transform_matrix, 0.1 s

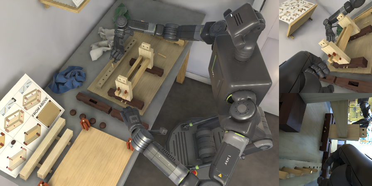R 594 -324 93, 63 36 -69, -47 88 4, 10, tips 15 29 125, 15 65 126, 6 43 74, -10 40 66, -21 40 59. L 473 131 191, 23 -38 -90, -18 89 -42, 26, tips 15 -27 125, 21 -68 126, 4 -67 125, -12 -68 121, -27 -70 109. Base. Camera 412 679 1223, 2 -55 -83, -100 2 -3
right matrix: -0.625 -0.467 0.626 0.594 -0.300 0.884 0.359 -0.324 -0.721 0.037 -0.692 0.093; gripper: 0.010; thumb: 0.015 0.029 0.125; index: 0.015 0.065 0.126; middle: 0.006 0.043 0.074; ring: -0.010 0.040 0.066; little: -0.021 0.040 0.059
left matrix: -0.957 -0.179 0.229 0.473 -0.256 0.890 -0.378 0.131 -0.136 -0.421 -0.897 0.191; gripper: 0.026; thumb: 0.015 -0.027 0.125; index: 0.021 -0.068 0.126; middle: 0.004 -0.067 0.125; ring: -0.012 -0.068 0.121; little: -0.027 -0.070 0.109
base: 0.000 0.000 0.000

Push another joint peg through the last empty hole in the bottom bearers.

right matrix: -0.595 -0.498 0.631 0.597 -0.340 0.867 0.363 -0.318 -0.728 0.001 -0.685 0.091; middle: 0.006 0.044 0.074
left matrix: -0.957 -0.179 0.229 0.473 -0.256 0.890 -0.378 0.131 -0.136 -0.420 -0.897 0.191; ring: -0.012 -0.067 0.121; little: -0.028 -0.069 0.110
